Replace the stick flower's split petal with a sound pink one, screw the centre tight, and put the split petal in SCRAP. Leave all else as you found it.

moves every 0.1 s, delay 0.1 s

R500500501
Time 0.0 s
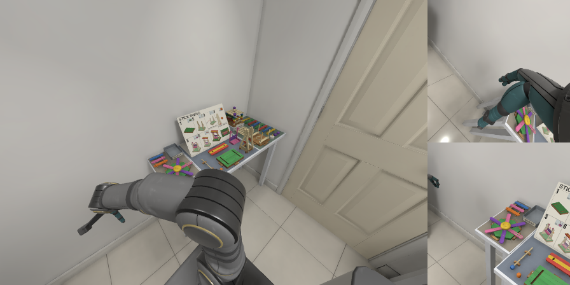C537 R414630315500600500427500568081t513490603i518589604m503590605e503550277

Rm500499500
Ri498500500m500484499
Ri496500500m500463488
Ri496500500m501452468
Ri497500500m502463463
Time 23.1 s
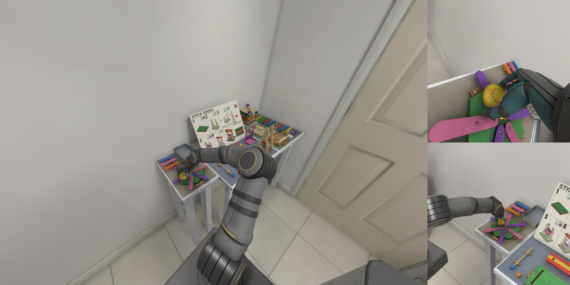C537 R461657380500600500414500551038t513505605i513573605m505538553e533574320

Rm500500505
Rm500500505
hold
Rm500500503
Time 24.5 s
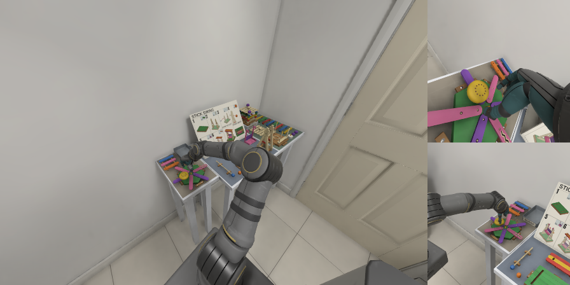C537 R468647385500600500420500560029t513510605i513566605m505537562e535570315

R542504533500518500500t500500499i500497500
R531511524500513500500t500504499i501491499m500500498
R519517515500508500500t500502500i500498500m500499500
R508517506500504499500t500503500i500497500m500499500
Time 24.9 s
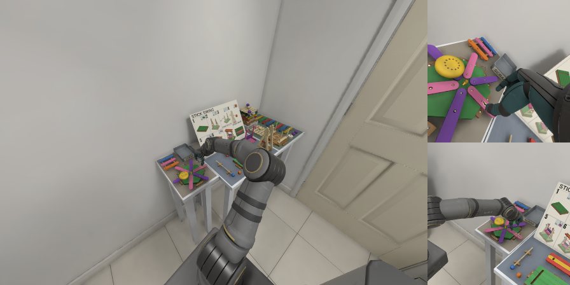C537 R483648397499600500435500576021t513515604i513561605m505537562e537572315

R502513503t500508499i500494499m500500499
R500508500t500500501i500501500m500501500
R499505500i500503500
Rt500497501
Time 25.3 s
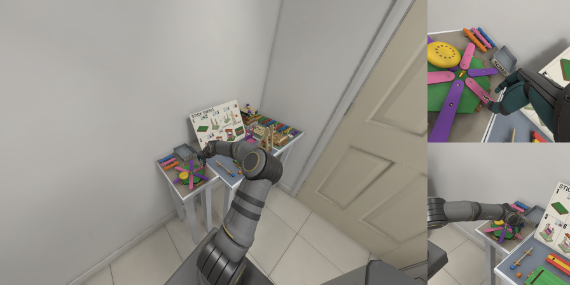C537 R485653399500600499438500578013t513521604i513556605m505536561e536573317

Rm500500501
hold
hold
R500504500
R500509500
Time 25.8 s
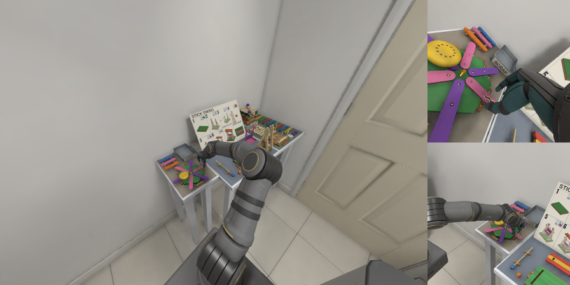C537 R485654399500600500438500578018t513518605i513560605m505537562e536573318

R500512500
R499512500
R499509500
R500506500
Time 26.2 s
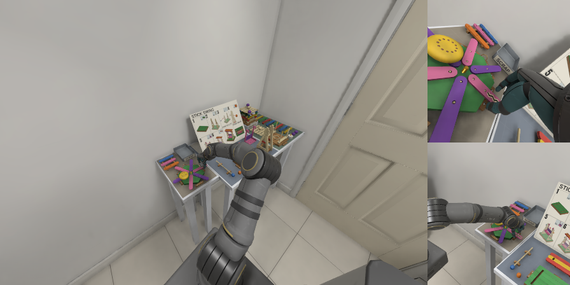C537 R485658399500600500438500578018t513518605i513560605m505537562e536574319

R500503500
hold
hold
Rt500504500i500498501
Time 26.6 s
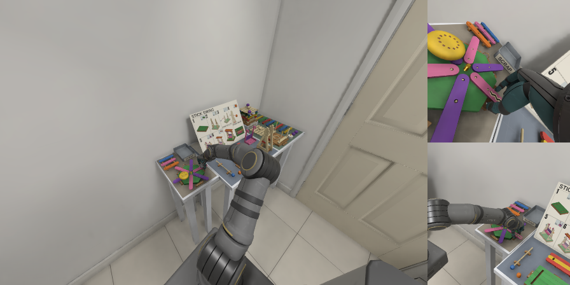C537 R485659399500600500438500578018t513518605i513560605m505537562e536575319

Rt500506500i500496501
Rt500506500i500496500
Rt500506500i500493500
Rt500505500i500493500
Rt500505500i500494500
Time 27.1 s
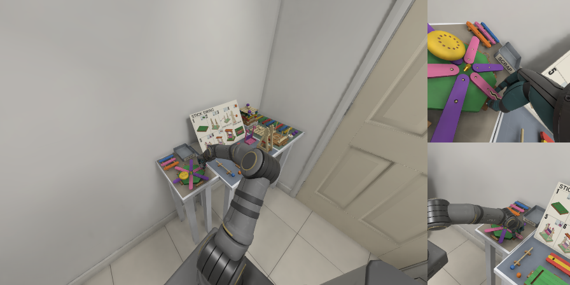C537 R485659399500600500438500578010t513524605i513556606m505537562e536575319

Rt500503499i500496499
Rt500507497i501493497m500500498
Rm500500497
R500498500t500510498i501491498
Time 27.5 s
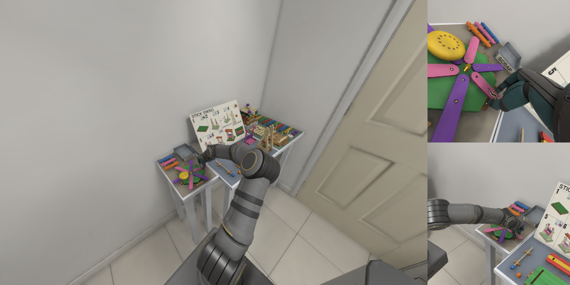C537 R485659399500600500438500578008t513525605i513554606m505537562e536575319

R500496500m500500497
R500493500
R500491500
R500491500t501509498m500500497
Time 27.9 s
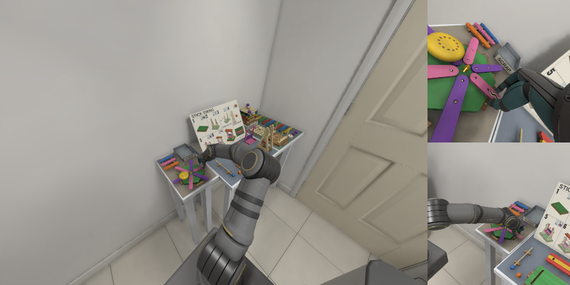C537 R485658399500600500438500578007t512526605i513554606m506537558e536575319

R499492500
R499494500
R499496500
R500498500
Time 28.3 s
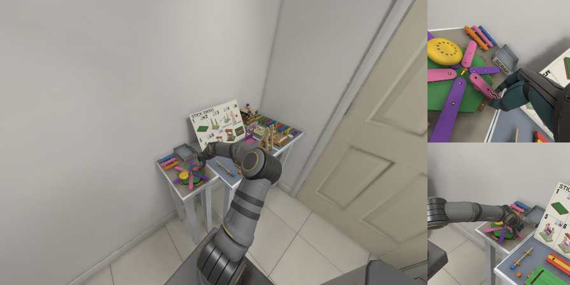C537 R485655399500600500438500578007t512526605i513554606m506537556e536573318

hold
hold
R498487502500501500500
R496476504500503500500
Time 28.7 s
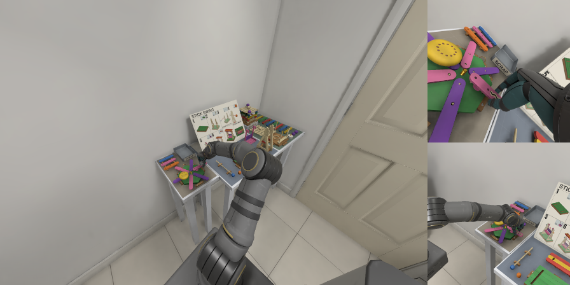C537 R485655399500600500438500578007t512526605i513554606m506537556e536573318

R490474512500509500500
R482481520500515500500
R476490527500520500500
R474495530500521500500
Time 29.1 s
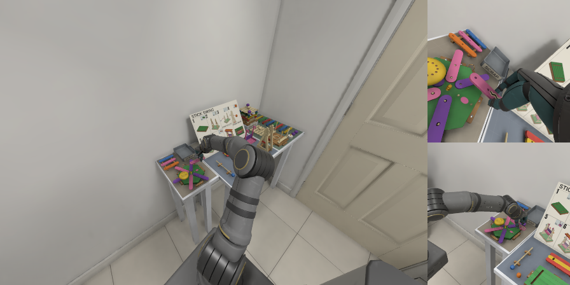C537 R481646404500600499449501586007t512526605i513554606m506537556e530570317

R474498530500522500500e458505517
R474500530500522500500e459510517
R474500530501523499500e459514517
R474500530501523499500
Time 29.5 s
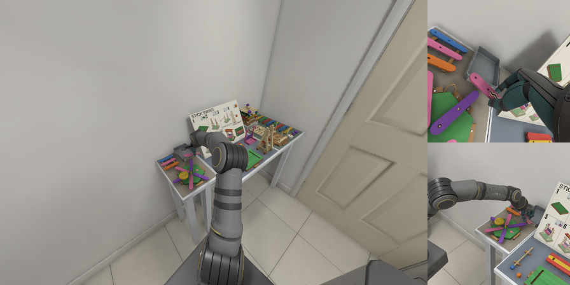C537 R471646415499600499475501597007t512526605i513554606m506537556e514571323

R474500530501522499500
R474501530501522500500
R476502528501521500500
R478503525501519500500
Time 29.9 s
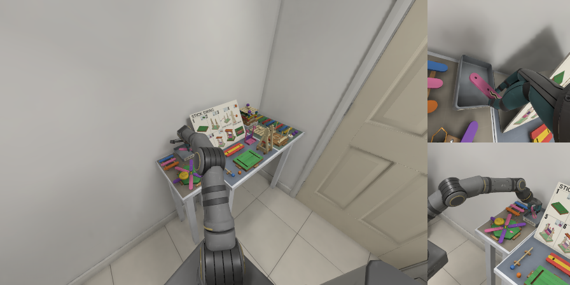C537 R462646426500600499503501600007t512526605i513554606m506537556e500580330

R484507518500514499500
R490512511500509499500
R496511506
R498508503501502500500
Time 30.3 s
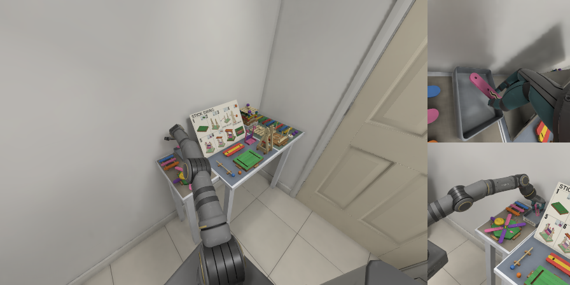C537 R456649432500600499520501598007t512526605i513554606m506537556e488596335

hold
R500501500
hold
hold
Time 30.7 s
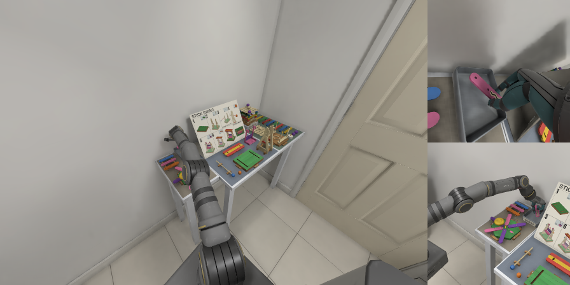C537 R456650432500600500521500598007t512526605i513554606m506537556e487599335

hold
R499506501
R498513501
R498518501
R499517501
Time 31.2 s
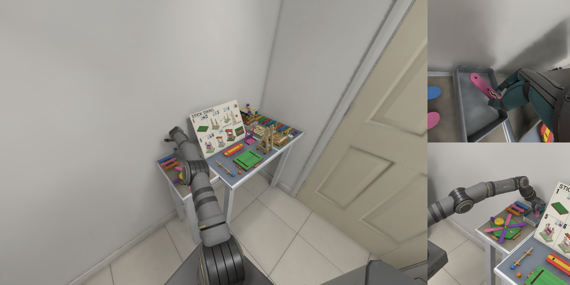C537 R456652432500600500521500598007t512526605i513554606m506537556e487600336

R500517500
R500516500
R500513500
R500508500t501507498i501493498
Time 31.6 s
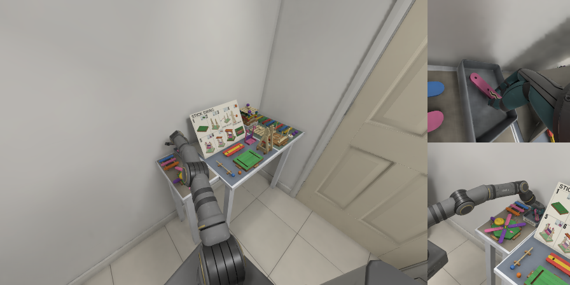C537 R455659433500600500521500598007t512526605i513554606m506537556e486603336

R500503500t500502499i500498499
Rt500499500i500501500
Rt500499500i500501500
Rt500498500i500502500
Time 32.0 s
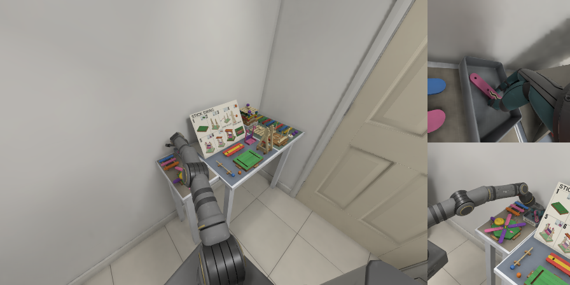C537 R455661433500600500521500598009t512525605i513554606m506537556e486603336

Rt500498500i500503500
Rt500495500i500506500m500500501
Rt501493500i500508500m500500502
Rt501493499
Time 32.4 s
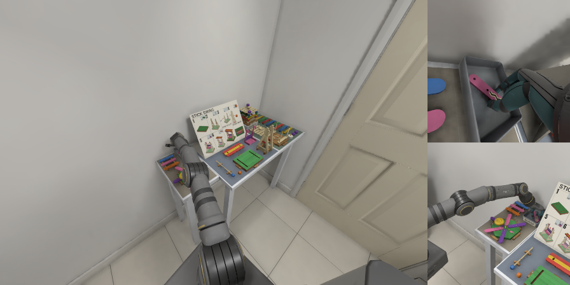C537 R455661433500600500521500598012t512523605i513556606m506537556e486603336

Ri500505499m500500505
Rt500498499
Rt500501500m500500504
Rt500503500i500501500
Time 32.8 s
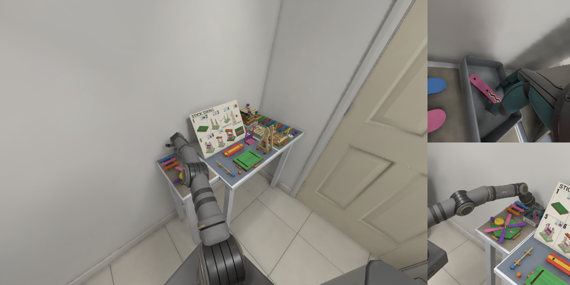C537 R455661433500600500521500598021t513516604i513562605m506537560e486603336

Ri500499500
Rt500506499i501494500m500500498
Rm500500497
hold
Rt500504500i500496500m500500497
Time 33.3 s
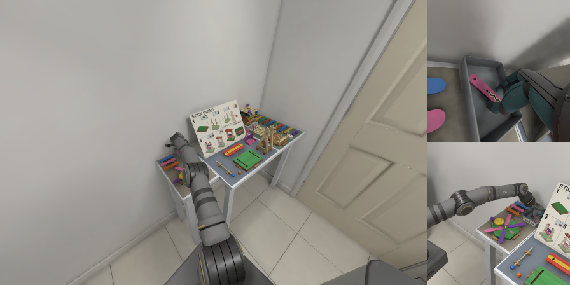C537 R455661433500600500521500598014t513521604i513559605m506537560e486603336

Rm500500497
Rt500496501i499503501m500500504
Rt499495501
Ri499505501
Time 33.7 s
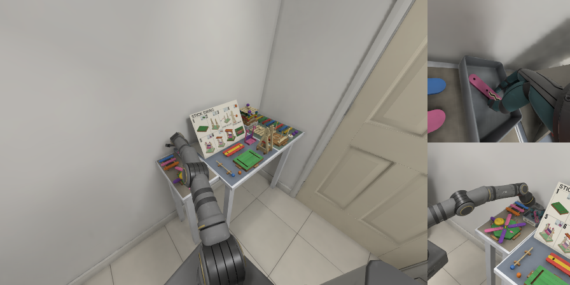C537 R455661433500600500521500598010t513524604i513556605m506537558e486603336

R500498500i499504500
R500489500t500499500
R500477500
R498466499500498500500i500499500
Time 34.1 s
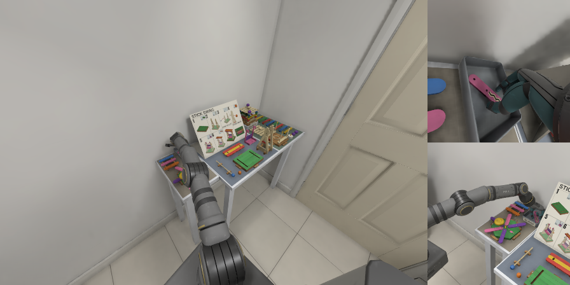C537 R455660433500600500521500598017t513519605i512561605m506537563e486603336

R496464496500495500500
R491472492500489500500
R486484487500483500500
R482494485500479500500
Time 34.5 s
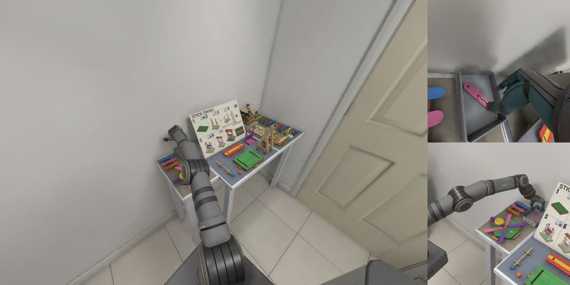C537 R454648431500600500515500599017t513519604i512560605m506537563e487596335

R481498483500478501500
R481500483500478501500
R481499483500478500500
R481499484499478500500
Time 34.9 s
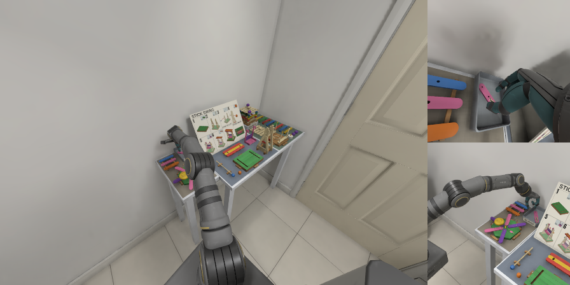C537 R447647425500600500487500599017t513519604i512560605m506537563e492587332

R481500484499478500500e513497501
R481500484500478500500e513499502
R481500483500479500500
R481501484500479501500
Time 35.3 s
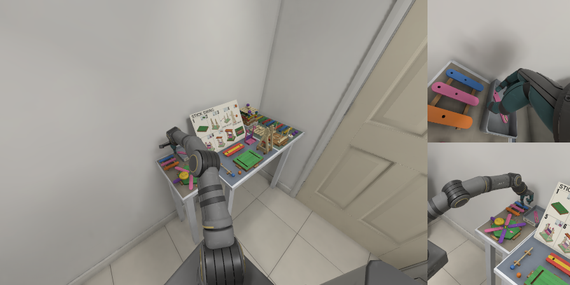C537 R440647419501600500460500592017t513519604i512560605m506537563e496585333

R483505485499481501500
R489513489500486500500
R493521493500492500500
R497520497500496500500
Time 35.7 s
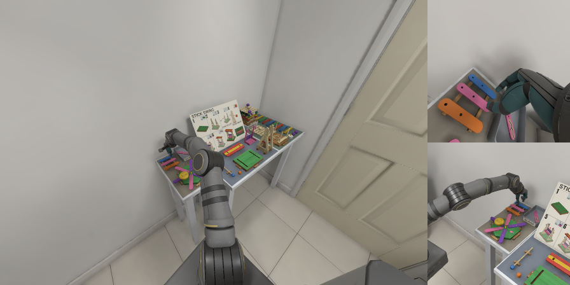C537 R434648414500600500439500579017t513519604i512560605m506537563e499586334

R499515499
R500508500
R500504500
R500502500
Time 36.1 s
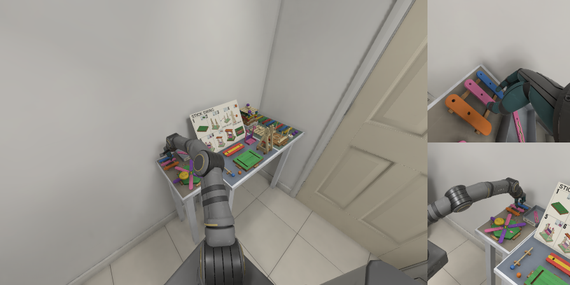C537 R433655413500600500436500577017t513519604i512560605m506537563e499589335

hold
hold
hold
R501504499
R501508498500499500500
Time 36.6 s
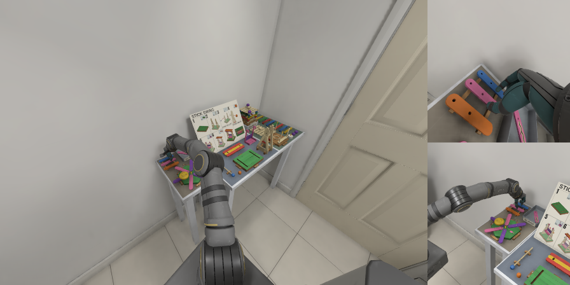C537 R433655413500600500436500577017t513519604i512560605m506537563e499589335

R501512498
R500512499
R500510499
R500506500
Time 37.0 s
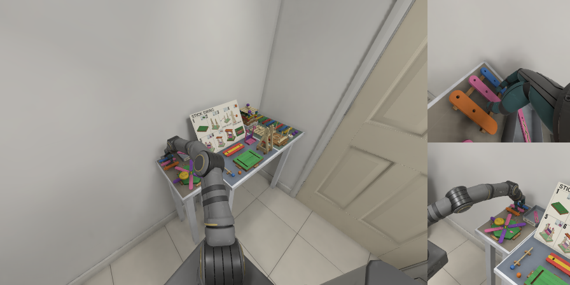C537 R433659412500600500436500577017t513519604i512560605m506537563e499590335

R500502500
hold
hold
Rt500505500i500494500
hold
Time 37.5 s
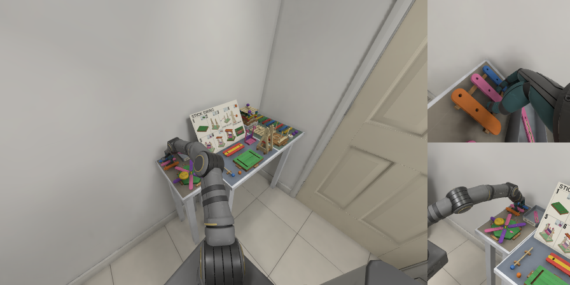C537 R433661412500600500436500577017t513519604i512560605m506537563e499590336

Ri500494500
Rt500504500i501494500
Rt500504500i501494500
Rt500501499i500497499
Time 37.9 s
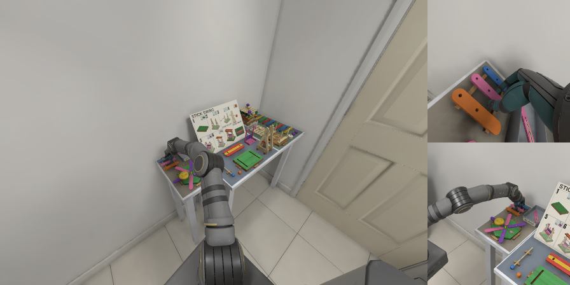C537 R433661412500600500436500577010t513524605i513554606m506537563e499590336

Rt500504499i500495498m500500498
Rm500500497
R500499500t501507499i501494499
R500496500m500500497
